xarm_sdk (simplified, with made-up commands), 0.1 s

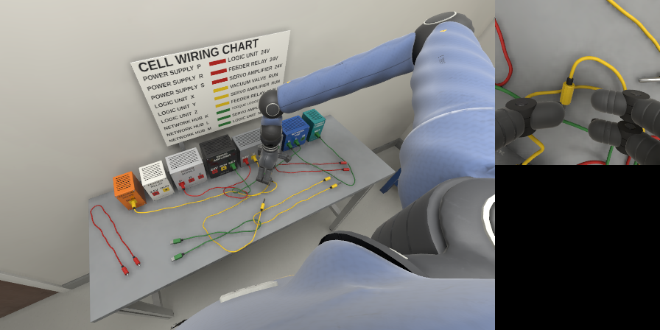R 570 -359 65, -4 -2 -100, -63 78 1, 22, tips 0 -23 158, 15 21 160, -15 21 160. Base. Head -26 52. Camera 123 -42 829, 56 -27 -79, -44 -90 0
arm.set_servo_cartesian([569.8, -359.2, 64.9, 179.5, -2.6, -141.1])
arm.set_gripper_position(121)
arm.move_thumb(0.0, -23.1, 158.4)
arm.move_index(15.2, 21.0, 160.4)
arm.move_middle(-15.2, 21.1, 160.0)
base.move(0.0, 0.0, 0.0)
head.move(-25.8, 51.5)

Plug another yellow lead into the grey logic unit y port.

arm.set_servo_cartesian([570.2, -367.3, 46.5, 179.7, -7.6, -145.1])
arm.set_gripper_position(123)
arm.move_thumb(0.0, -23.0, 159.0)
arm.move_index(15.2, 21.5, 160.8)
arm.move_middle(-15.2, 21.0, 159.8)
base.move(0.0, -0.1, 0.0)
head.move(-25.9, 51.5)
